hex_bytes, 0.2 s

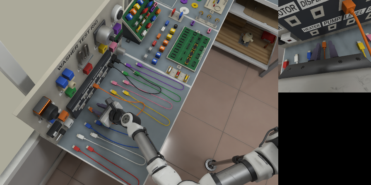R -107 1028 346, -69 58 44, 54 0 84, 26. Camera 1095, 8 92 39, 100 -9 0

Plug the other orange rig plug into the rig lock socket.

76D7BC959800800800C3F
